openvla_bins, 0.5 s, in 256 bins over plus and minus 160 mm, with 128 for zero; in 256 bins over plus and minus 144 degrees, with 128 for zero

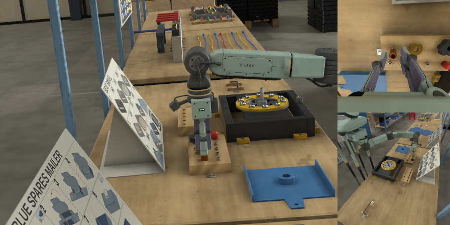R 98 95 1518, 9 95 29, 1 -30 96, 34. Base. Camera 614, -9 -95 -29

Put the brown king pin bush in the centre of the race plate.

128 128 128 128 128 128 0 128 128 128
